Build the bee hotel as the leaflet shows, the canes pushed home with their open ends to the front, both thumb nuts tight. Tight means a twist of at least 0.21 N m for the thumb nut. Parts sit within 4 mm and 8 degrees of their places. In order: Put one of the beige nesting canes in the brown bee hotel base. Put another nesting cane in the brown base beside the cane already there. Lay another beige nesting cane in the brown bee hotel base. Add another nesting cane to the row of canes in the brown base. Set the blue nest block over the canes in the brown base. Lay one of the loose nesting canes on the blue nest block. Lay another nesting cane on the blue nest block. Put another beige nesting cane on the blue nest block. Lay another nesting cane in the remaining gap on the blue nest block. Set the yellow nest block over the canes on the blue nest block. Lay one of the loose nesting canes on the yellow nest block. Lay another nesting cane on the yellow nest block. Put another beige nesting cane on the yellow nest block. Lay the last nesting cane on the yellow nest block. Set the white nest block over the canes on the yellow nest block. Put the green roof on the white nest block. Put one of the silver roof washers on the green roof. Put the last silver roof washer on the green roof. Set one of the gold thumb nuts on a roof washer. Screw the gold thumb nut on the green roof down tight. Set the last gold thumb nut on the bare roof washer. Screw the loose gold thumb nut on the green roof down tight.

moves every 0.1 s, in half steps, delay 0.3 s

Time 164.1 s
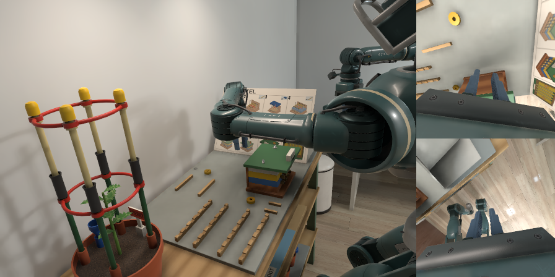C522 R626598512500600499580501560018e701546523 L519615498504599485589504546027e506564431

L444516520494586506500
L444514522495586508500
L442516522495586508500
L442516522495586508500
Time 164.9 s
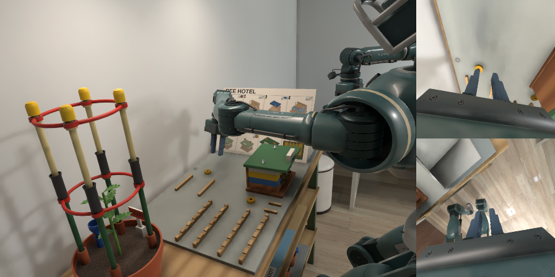C522 R626598512500600499580501560018e701546523 L493622506478597488566505425027e511564438

L448514524493586508500
L448514526493586508500
L450516524495584508500
L454516521495576508500
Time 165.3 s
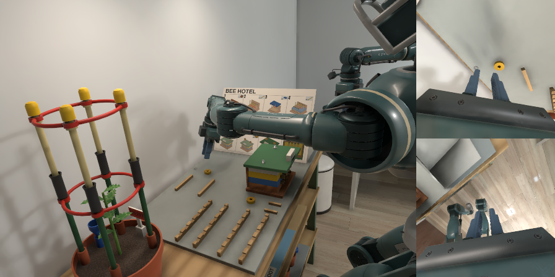C522 R626598512500600499580501560018e701546523 L483625510470595499516505401027e510565437

L465512517496564506500
L481506513498538504500
hold
hold
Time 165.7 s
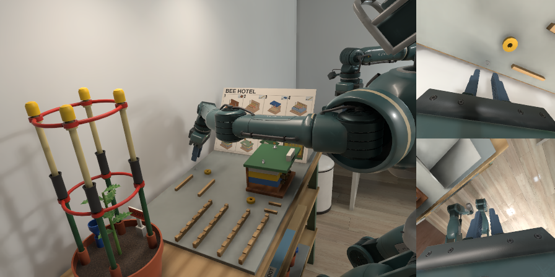C522 R626597512500600499580501560018e701546523 L473629514469594514460500408027e508567435

hold
hold
L498524500500500500496
L498546498
L500552498
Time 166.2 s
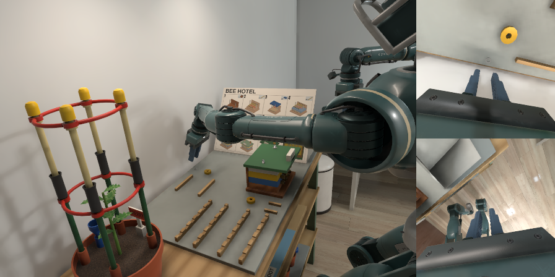C522 R626598512500600499580501560018e701546523 L471629515470594517450500413027e508568435

L498540500
L500528500
L500516500
hold
